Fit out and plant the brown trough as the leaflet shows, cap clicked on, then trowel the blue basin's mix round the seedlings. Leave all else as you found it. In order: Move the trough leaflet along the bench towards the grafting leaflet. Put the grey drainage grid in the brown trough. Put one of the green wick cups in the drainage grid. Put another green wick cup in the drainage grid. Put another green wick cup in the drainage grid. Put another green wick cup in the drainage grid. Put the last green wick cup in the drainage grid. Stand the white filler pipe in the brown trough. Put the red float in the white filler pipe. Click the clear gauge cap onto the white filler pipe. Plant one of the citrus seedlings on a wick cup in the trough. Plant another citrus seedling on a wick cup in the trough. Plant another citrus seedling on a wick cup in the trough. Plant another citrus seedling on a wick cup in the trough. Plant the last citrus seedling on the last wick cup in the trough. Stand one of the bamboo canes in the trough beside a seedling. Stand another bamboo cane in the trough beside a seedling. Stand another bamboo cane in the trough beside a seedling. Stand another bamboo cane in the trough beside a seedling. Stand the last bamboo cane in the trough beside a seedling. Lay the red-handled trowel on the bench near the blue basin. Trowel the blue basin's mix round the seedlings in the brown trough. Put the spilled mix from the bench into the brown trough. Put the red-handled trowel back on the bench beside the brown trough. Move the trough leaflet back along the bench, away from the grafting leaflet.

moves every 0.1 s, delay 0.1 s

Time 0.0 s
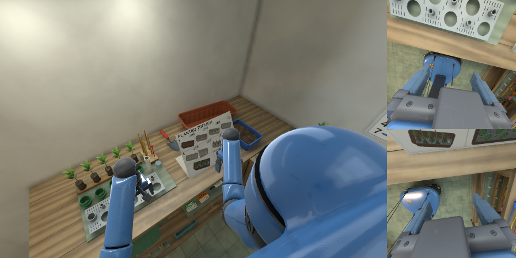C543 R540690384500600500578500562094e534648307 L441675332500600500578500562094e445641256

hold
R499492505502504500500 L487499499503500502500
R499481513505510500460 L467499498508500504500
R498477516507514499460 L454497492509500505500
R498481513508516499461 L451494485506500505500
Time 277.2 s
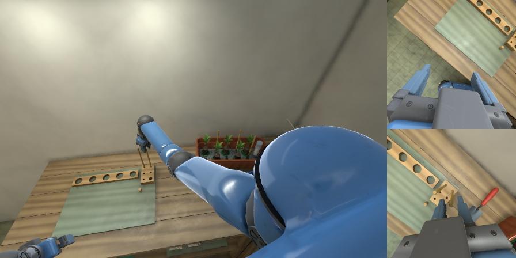C543 R430683408478597513552500586028e488615335 L385660284474591533579500562094e442654214

R500502500
hold
R500500500500500500472
hold
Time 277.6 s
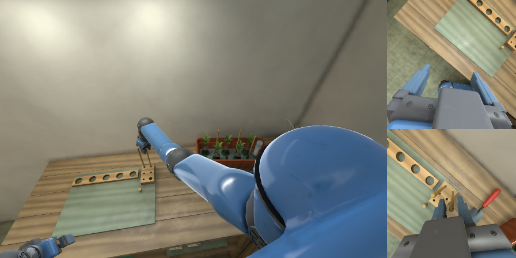C543 R429685408478597514552500585028e488613336 L385660284474591533579500562094e442654215

R500499500
hold
hold
hold
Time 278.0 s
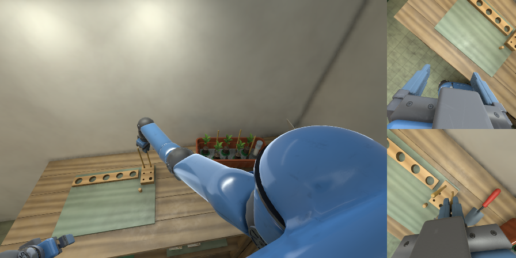C543 R429685408478597514552500585008e487613336 L385660284474591533579500562094e442654215

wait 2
R500488500
R500476500
R501472499
R503472499500501500500
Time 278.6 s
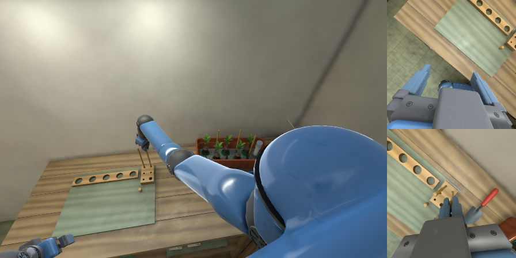C543 R429680408478597514552500585008e488615336 L385660284474591533579500562094e442654214

R513472501500504500500
R526474502500506500500
R538479503500509500500
R547484504499512500500
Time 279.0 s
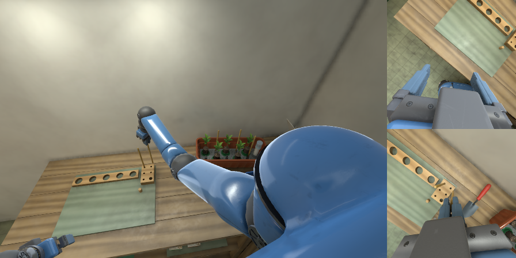C543 R435668409479597515556499583008e492620334 L385660284474591533579500562094e442654215

R552487504499514500500
R553488503500514500500
R552489502500514499500
R552490502500514499500
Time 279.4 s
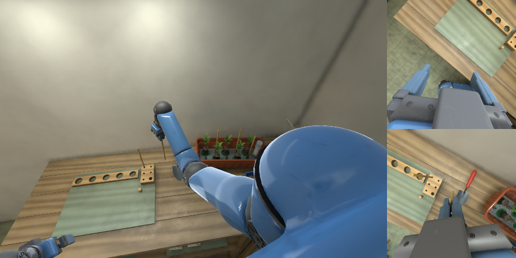C543 R457661410481596519572500570008e502628331 L385660284474591533579500562094e441654215

R552491502499514500500
R553493502499514500500
R553494501500514500500
R553495500500514500500
